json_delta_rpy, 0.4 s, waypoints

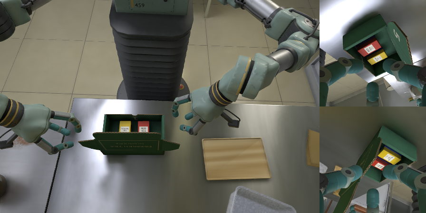R 603 -195 216, -3 50 -87, -100 -6 0, 32, tips 0 -24 147, 21 12 147, -21 12 147. L 535 119 207, 4 -46 -89, 100 6 1, 31, tips 0 24 146, 20 -11 146, -20 -12 146. Base. Camera 791 48 789, -45 0 -89, -4 100 2

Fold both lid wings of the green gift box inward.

{"right": {"position": {"x": 1.5, "y": -1.3, "z": -1.1}, "rotation": {"roll": 0.1, "pitch": 0.1, "yaw": 0.0}, "thumb": {"thumb_x": 0.0, "thumb_y": 0.1, "thumb_z": 0.0}, "index": {"index_x": 0.3, "index_y": 0.1, "index_z": 0.1}, "middle": {"middle_x": 0.3, "middle_y": -0.3, "middle_z": 0.2}}, "left": {"position": {"x": 49.9, "y": 4.0, "z": 5.5}, "rotation": {"roll": -2.9, "pitch": 0.4, "yaw": 0.1}, "thumb": {"thumb_x": 0.0, "thumb_y": 0.4, "thumb_z": 0.1}, "index": {"index_x": 0.5, "index_y": -0.4, "index_z": 0.2}, "middle": {"middle_x": -0.6, "middle_y": -0.2, "middle_z": 0.2}}, "base": {"forward": -0.1, "left": 0.0, "turn_left": 0.0}}
